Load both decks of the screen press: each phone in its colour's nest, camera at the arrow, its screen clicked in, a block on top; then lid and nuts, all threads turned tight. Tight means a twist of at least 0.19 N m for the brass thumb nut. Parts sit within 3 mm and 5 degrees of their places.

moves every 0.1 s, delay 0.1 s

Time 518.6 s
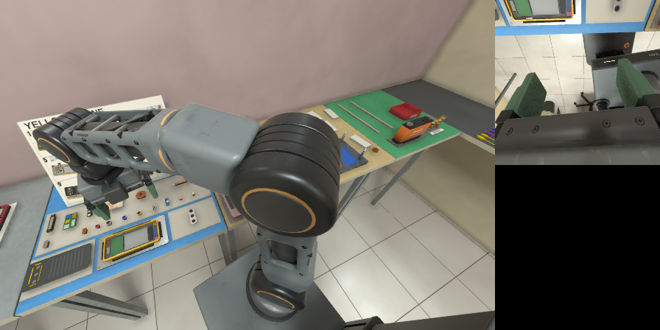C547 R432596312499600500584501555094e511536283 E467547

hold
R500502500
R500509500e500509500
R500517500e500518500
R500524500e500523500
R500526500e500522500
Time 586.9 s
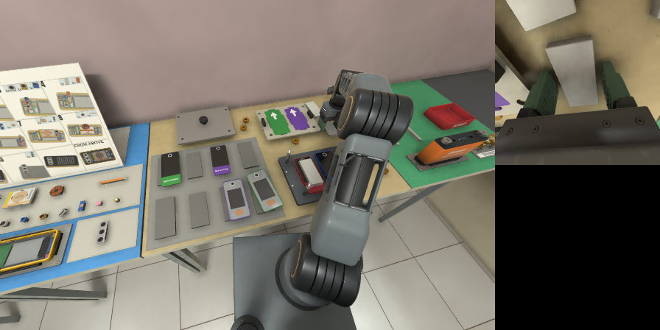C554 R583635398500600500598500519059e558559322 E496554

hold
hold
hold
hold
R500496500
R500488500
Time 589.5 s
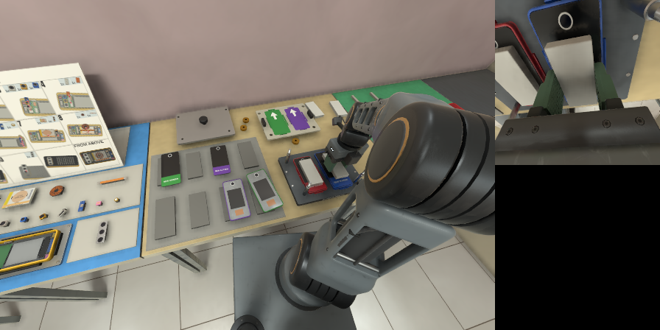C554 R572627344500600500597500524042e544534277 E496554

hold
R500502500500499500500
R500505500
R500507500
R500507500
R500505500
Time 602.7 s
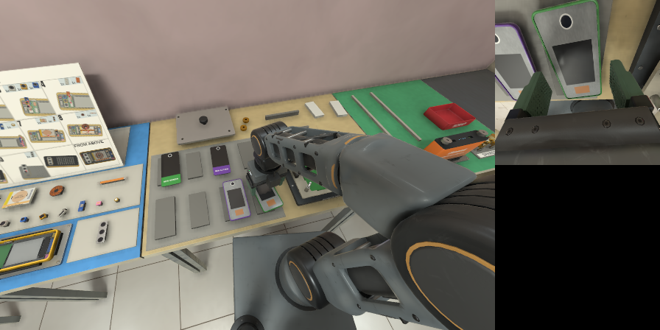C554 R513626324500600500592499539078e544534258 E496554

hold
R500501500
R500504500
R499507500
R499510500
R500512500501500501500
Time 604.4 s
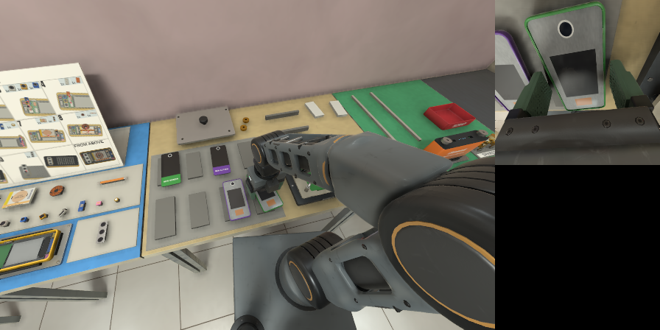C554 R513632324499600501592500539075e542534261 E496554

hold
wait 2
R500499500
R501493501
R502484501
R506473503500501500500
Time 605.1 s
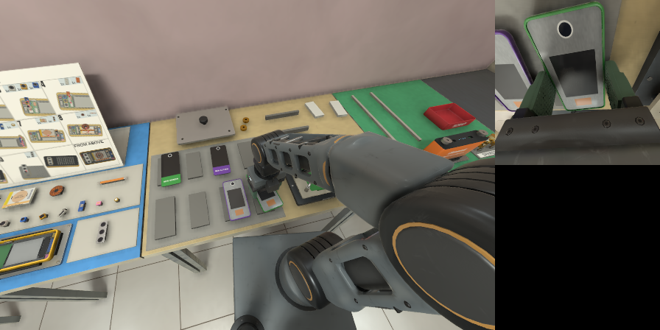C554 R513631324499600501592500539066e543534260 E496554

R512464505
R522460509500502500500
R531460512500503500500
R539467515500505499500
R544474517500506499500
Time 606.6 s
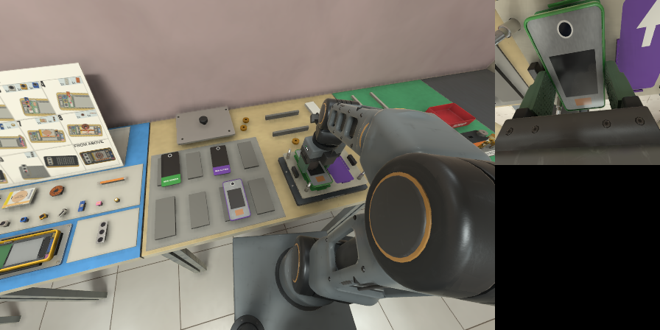C554 R552621339500600501597500524066e539534264 E496554

hold
hold
R500503500
R500507499
R500509499
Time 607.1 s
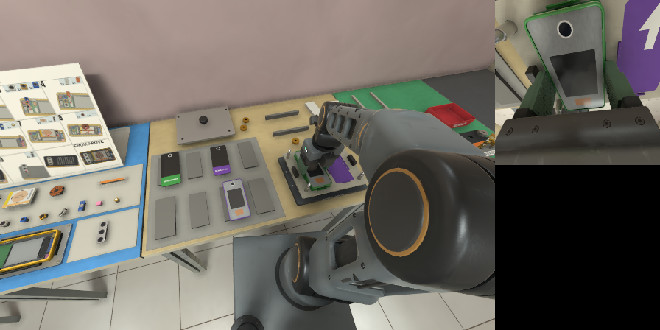C554 R552622339500600502597500524066e539533264 E496554

R500506500
R500503500
R500501500
hold
hold
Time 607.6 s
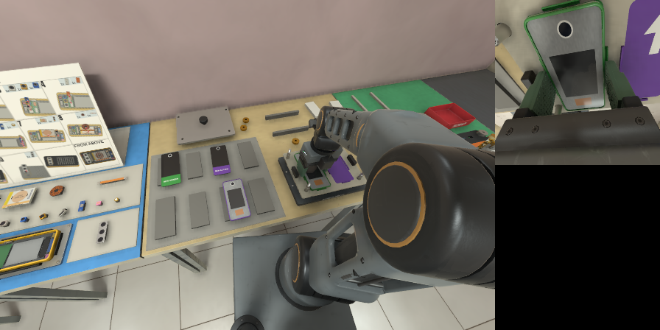C554 R552625339500600501597500524066e540533266 E496554

R500501500500500500510
R500501500500500500507
hold
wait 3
R500496500
R499488500
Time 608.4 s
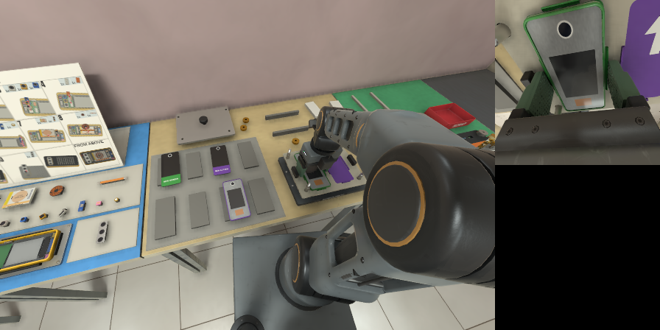C554 R552625339500600501597500524073e540533266 E496554

R494478501
R487469502
R475468502
R462474502
R451484503
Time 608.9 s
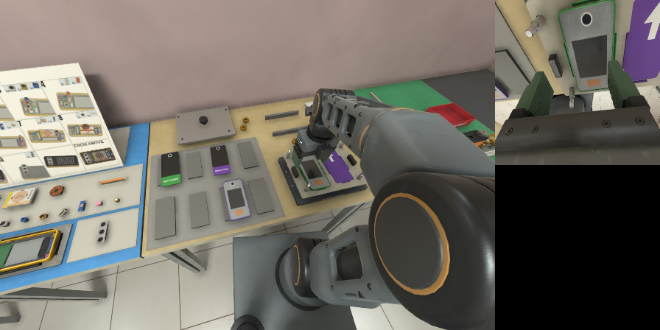C554 R544612339500600502597500524073e539534260 E496554

R446494504
R444501504499499500500
R445506503
R445509503
R445510503
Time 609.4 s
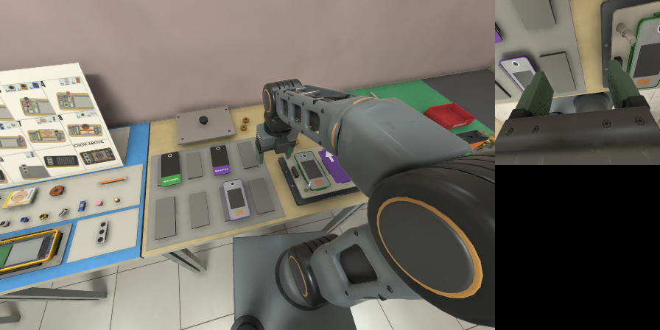C554 R516610341501600501597499525073e541534263 E496554

R445510503
R445510503
R443511503500499501500
R444511504
R445511504
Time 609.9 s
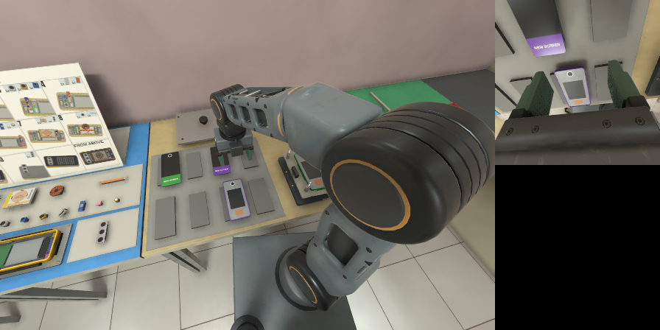C554 R488615342500600500597500526073e534534276 E496554

R445510504
R444510503
R444511503
R444511503
R445512504
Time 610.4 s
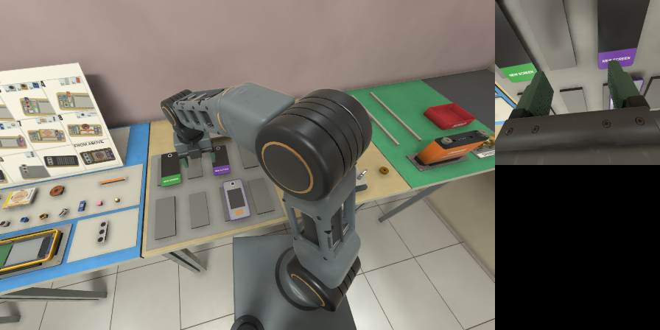C554 R459620343500600500597500526073e518540288 E496554

R447512504
R454512503
R464511502500499501500
R475511502
R486509501
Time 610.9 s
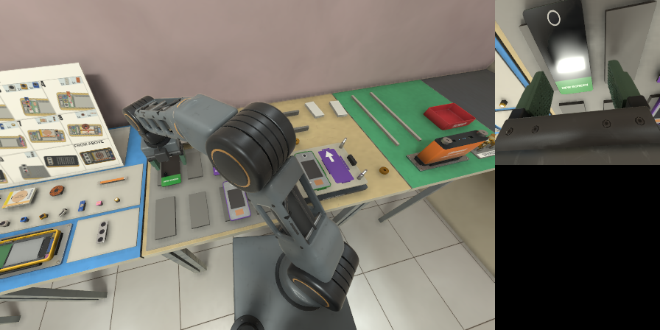C554 R436625344500600500596500526073e502550296 E496554

hold
R499501501
hold
hold
R500506500
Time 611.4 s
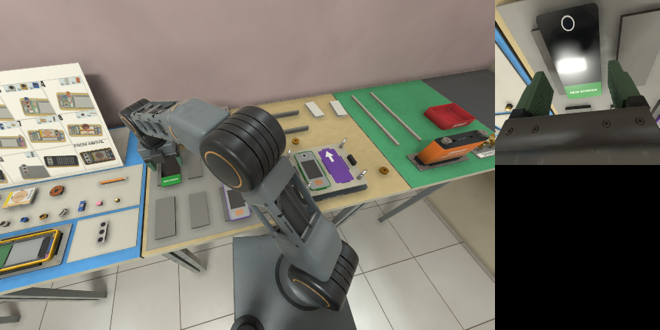C554 R434627345499600500596501527073e499552297 E496554

R500512500
R500514501
R500512501
R501507500
hold
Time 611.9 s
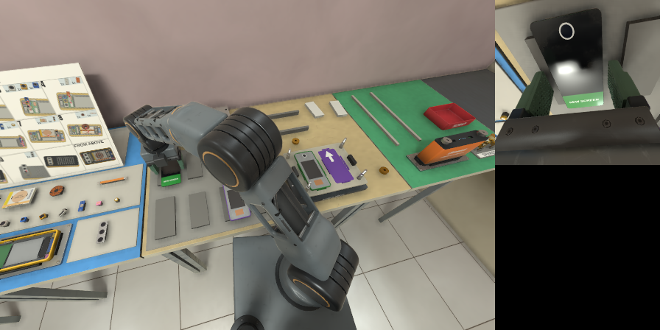C554 R433632345499600500596501527073e498553298 E496554

hold
R500500500
R500500500501500500482
R500500500
hold
hold
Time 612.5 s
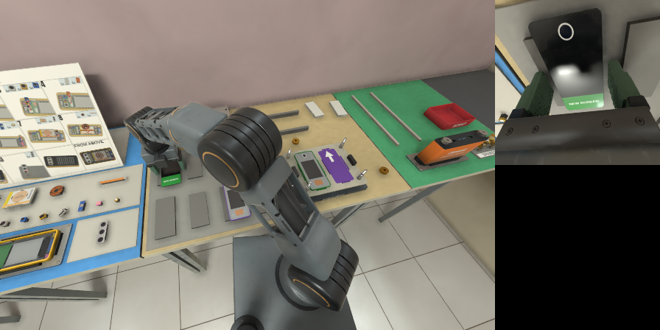C554 R434632345499600501596501527073e498553298 E496554

hold
hold
R501499500
R503493500
R508487500
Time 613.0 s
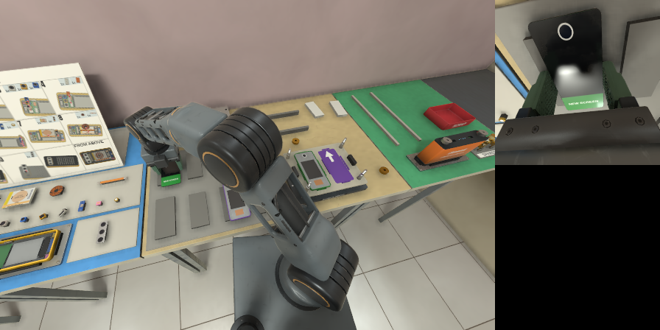C554 R434632345499600501596500527061e498553298 E496554

R518482499
R530480498
R541479498
R548482497499500499500
R552485497
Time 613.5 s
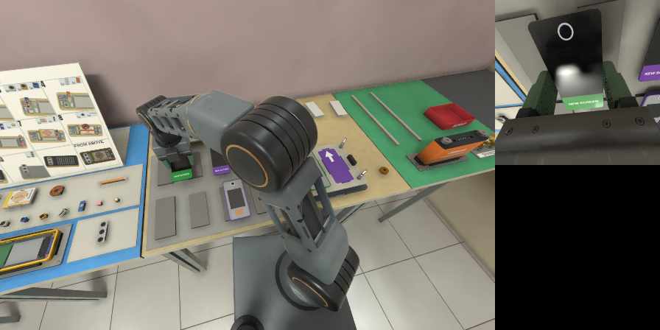C554 R448623344499600501596501527061e507546293 E496554

R553487497
R552488497500501500500
R553489497
R554489497
R553489497
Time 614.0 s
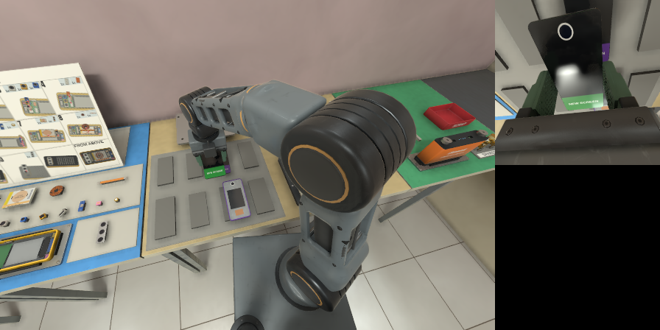C554 R475617343499600501597501526061e525537284 E496554

R554489497
R554489497499501499500
R553489497
R552489498
R553489498
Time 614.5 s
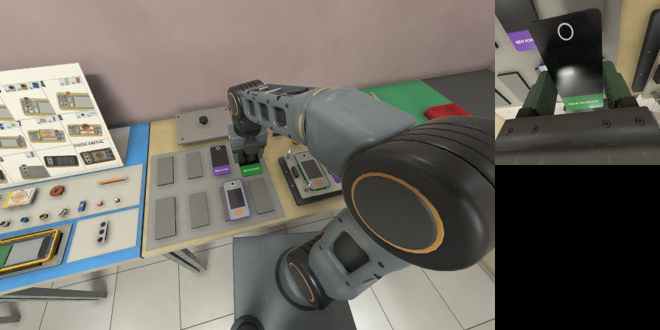C554 R502611341499600500597501525061e537534271 E496554

R554489498
R553490497
R553491497500501499500
R553493497
R553497498
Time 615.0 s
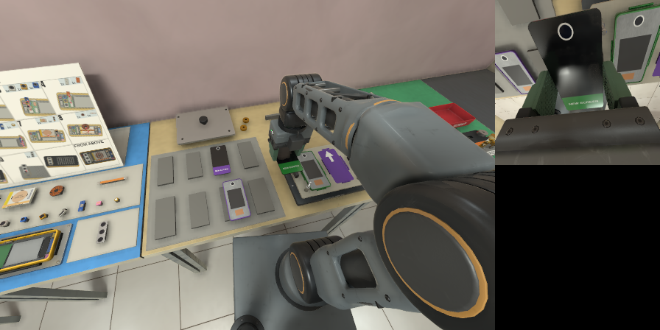C554 R530606340499600501597501524061e541534260 E496554

R552508498
R546518498
R530528498
R514533499
R504529500
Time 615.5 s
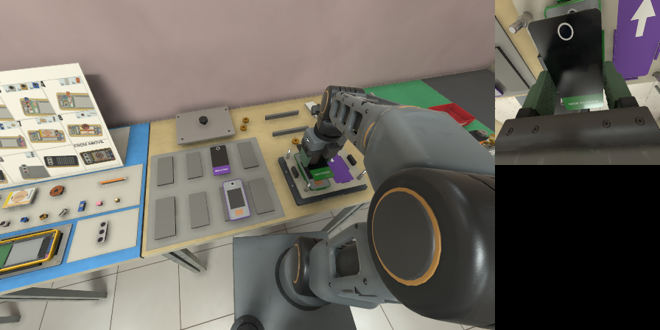C554 R551614339500600500597500524061e539534260 E496554

R501520501500500500500
R500510500
hold
hold
hold
R501503500
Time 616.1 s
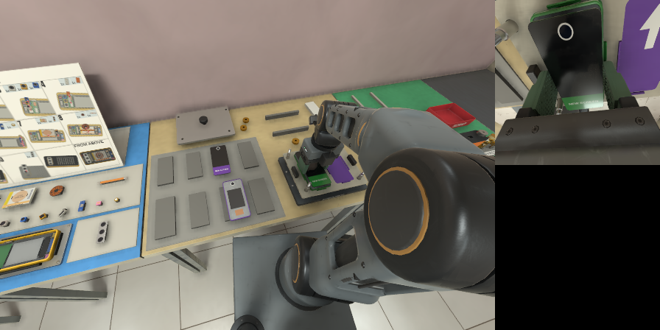C554 R551621339500600500597500524061e539533265 E496554

R501506500501500500500
R500507500
R500505500
R500503500
hold
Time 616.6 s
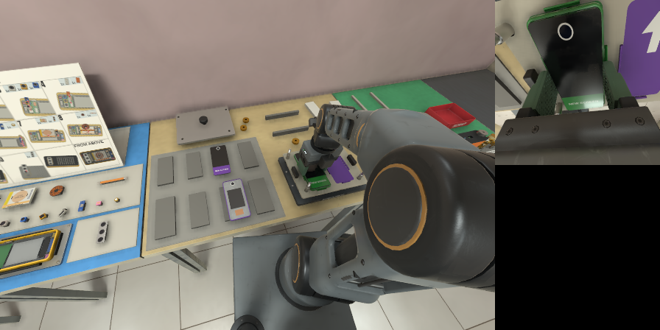C554 R551624339500600501597500524061e540533265 E496554

hold
R500501500500500500510
R500501500500500500506
hold
hold
hold
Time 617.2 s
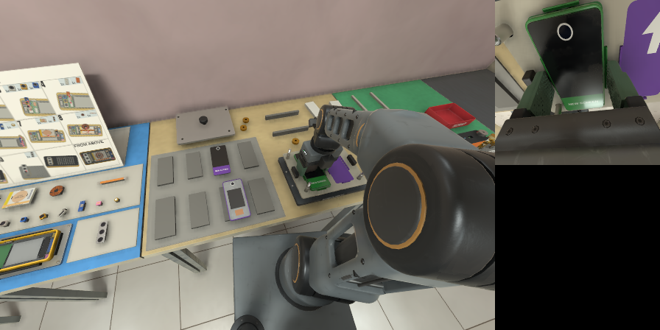C554 R552624339500600501597500524071e539533266 E496554

hold
R500498500
R500494500
R500493500
hold
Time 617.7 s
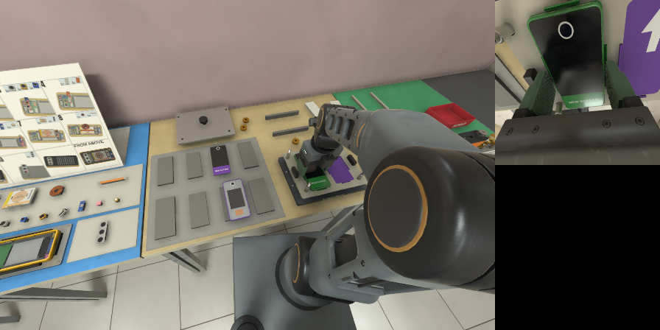C554 R551623339500600501597500524067e539533265 E496554

hold
hold
R500500500500500500465
hold
hold
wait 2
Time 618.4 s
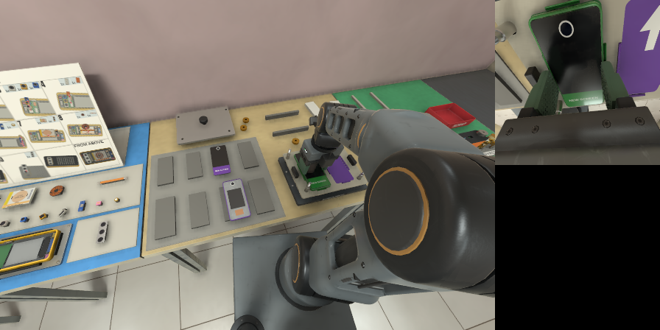C554 R551622339500600501597500524053e539533265 E496554

hold
hold
hold
R500502500
R500506500
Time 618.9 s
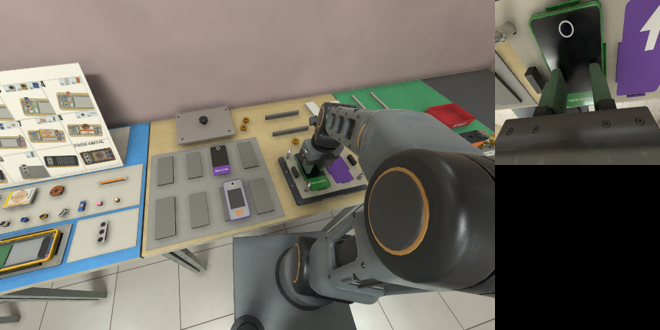C554 R551622339500600501597500524032e539533265 E496554

R500509500
R500510500
R500511500499500500500
hold
R500508500
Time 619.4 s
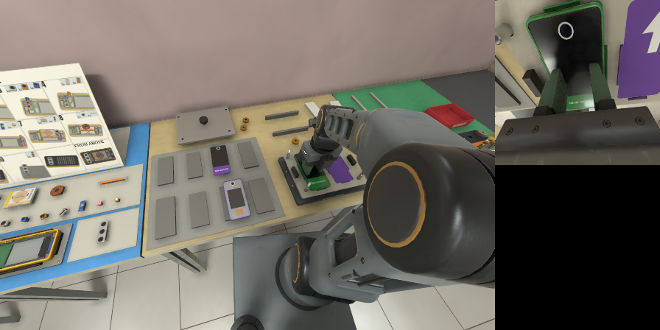C554 R552624339500600501597500524032e540533266 E496554

R500504500
R500500500
R500497500
R500495500
hold
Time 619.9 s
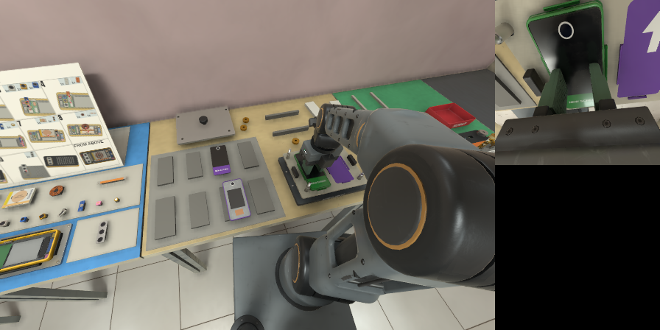C554 R551623339500600501597500524032e540533265 E496554

hold
hold
R502495506500500500527
R504491514
R508491527
R511495539500499500500
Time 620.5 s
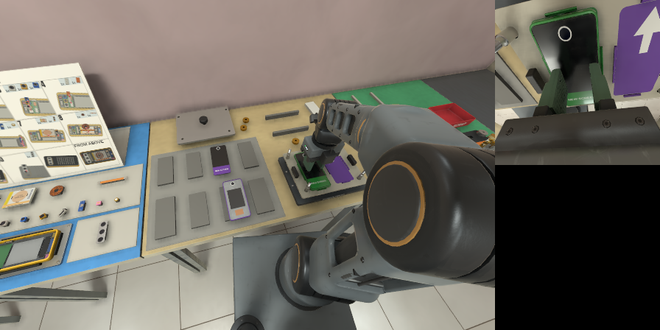C554 R552621342500600501597500524032e540533267 E496554

R514499549
R515502554500499500500
R516503555501498500500
R516504556501498500500
R516505555501498500500
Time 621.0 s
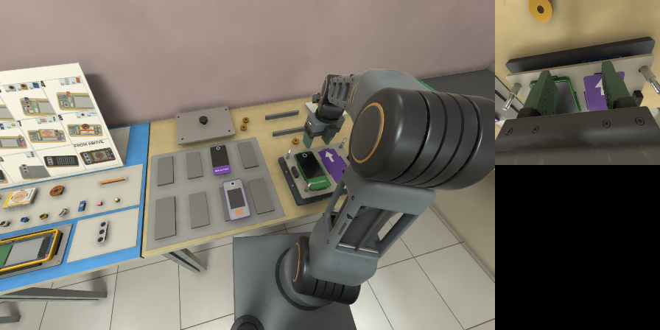C554 R559620366500600500597500526059e544537290 E496554

R517505556
R517505555500498500500
R516505555
R516506557501498499500
R516507556501498499500
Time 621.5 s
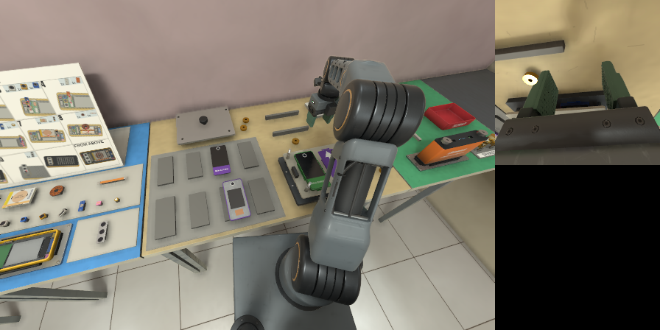C554 R567622394500600500596500529059e550551315 E496554

R515507551
R512508543
R509507531
R506508521501499500500
R503505511
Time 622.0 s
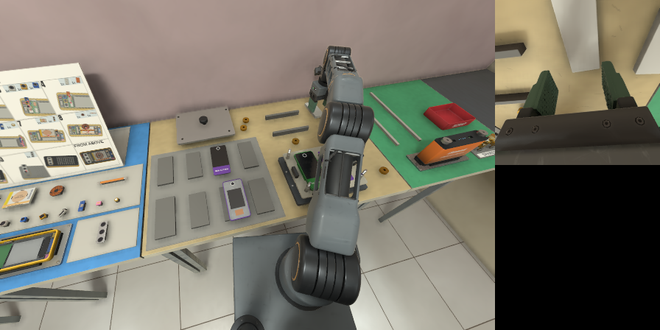C554 R574625418500600500595500531059e555577335 E496554

hold
hold
hold
R500504500
R500509500
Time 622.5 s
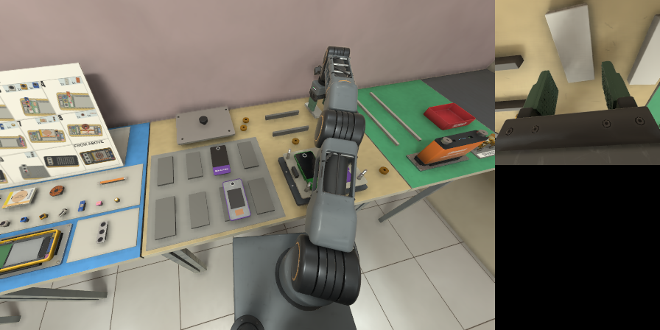C554 R575627420500600501595499532059e556583338 E496554

R500514501
R500516501
R500514500
R500511499
hold
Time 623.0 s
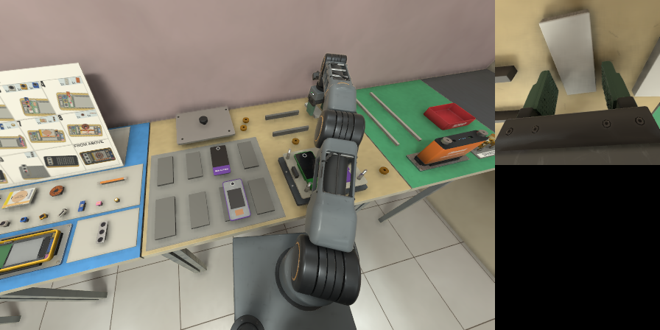C554 R575633421500600501595499532059e556583338 E496554

R500502500
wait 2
R500500500500501500476
hold
R500500500500500500500
hold
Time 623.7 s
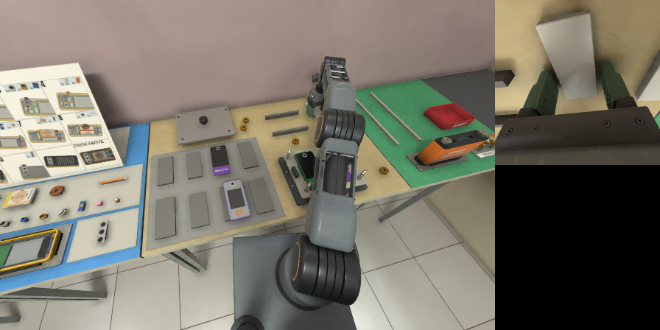C554 R575635421500600501595499531059e556583338 E496554

hold
hold
hold
hold
R500497498
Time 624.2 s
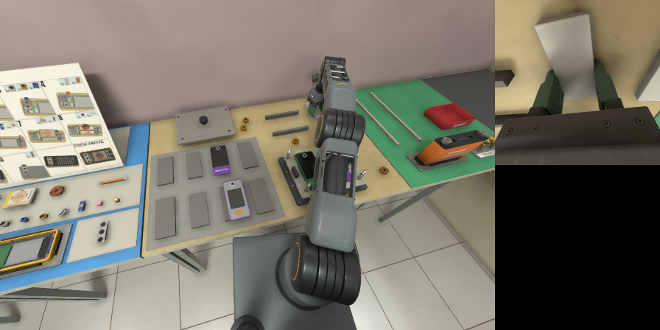C554 R575635421500600501595499531042e556583338 E496554

R498491493
R496485484
R492483472
R490483460500501500500
R487484451
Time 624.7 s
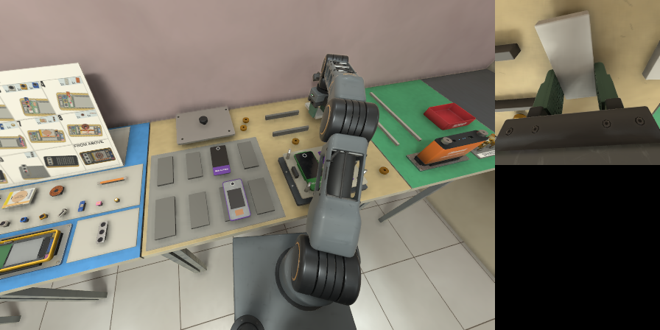C554 R573629412500600501595499531042e554571332 E496554

R486486447499501500500
R486488446499501501500
R486489446499502501500
R486489446499502500500
R485489447499502500500
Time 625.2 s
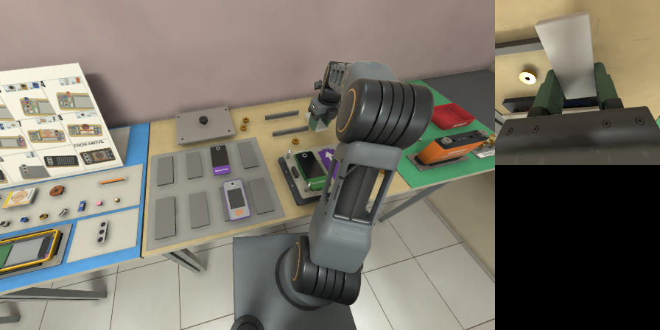C554 R566623385500600502596500528042e549547309 E496554

R486489447
R486489446499501500500
R486489447499502500500
R486491447
R486492447
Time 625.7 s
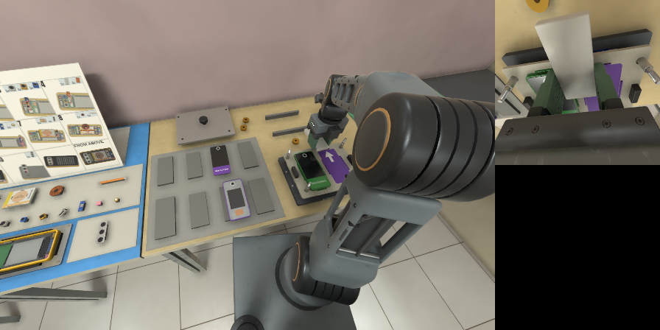C554 R559617358501600502597499525042e543535284 E496554

R486496450499501501500
R488501455
R491507466499501500500
R495511480
R498510491
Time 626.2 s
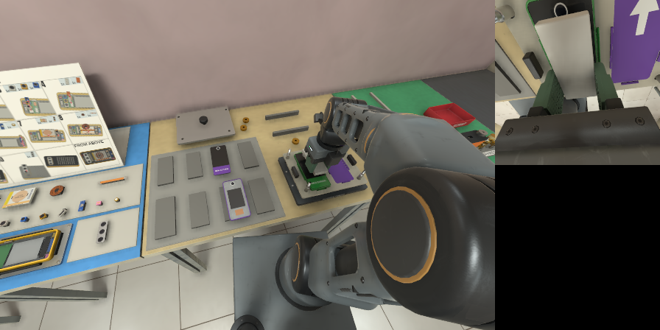C554 R553618336500600501597499524042e538534260 E496554

R499505497
hold
hold
hold
R500503500
R500507500499500500500
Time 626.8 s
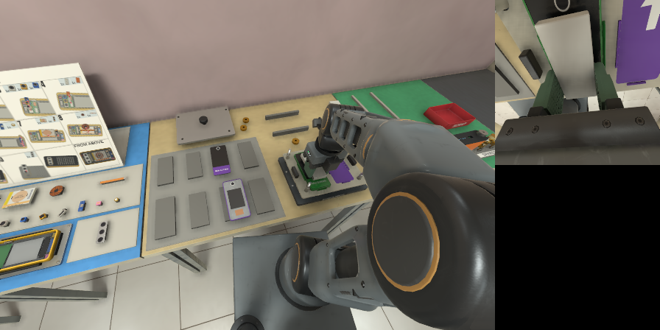C554 R553620334500600501597500524042e538534259 E496554

R500508500
R500506500
R500503500
hold
hold
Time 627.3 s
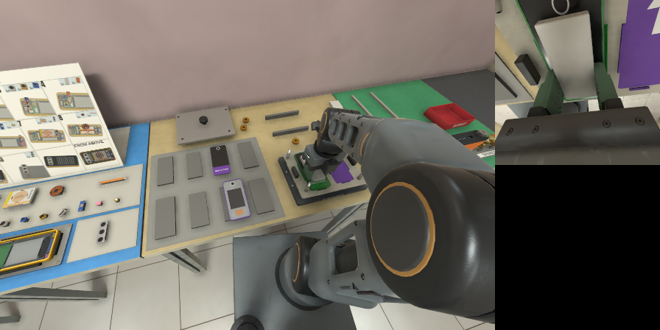C554 R553623334500600500597500524042e539534261 E496554

hold
R500500500500499500532
hold
R500500500500500500500
hold
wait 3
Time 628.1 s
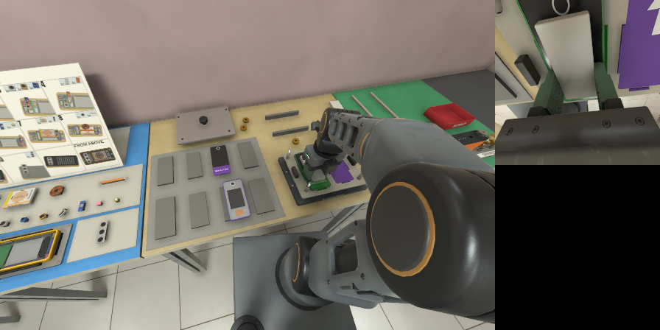C554 R553623334500600500597500525043e539534261 E496554

hold
hold
hold
R500496500
R500488500
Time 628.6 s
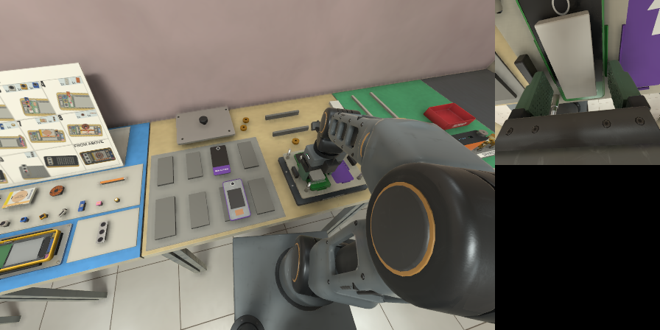C554 R553623334500600500597500525074e539534261 E496554

R493480498
R482475495
R468479491
R455489488
R448499486
